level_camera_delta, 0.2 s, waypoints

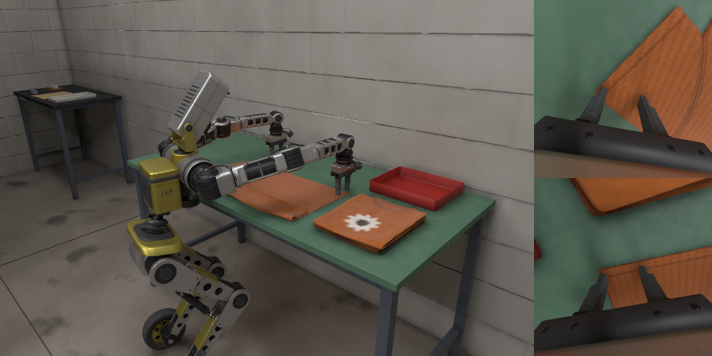R 299 680 1582, 0 100 0, -72 0 -69, 50. L 34 680 2036, 0 100 -1, -72 -1 -70, 50. Base. Camera 1506, -1 36 93, 100 2 0

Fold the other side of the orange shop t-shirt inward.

R500512500500499499500 L500512502500499500500 B500500500
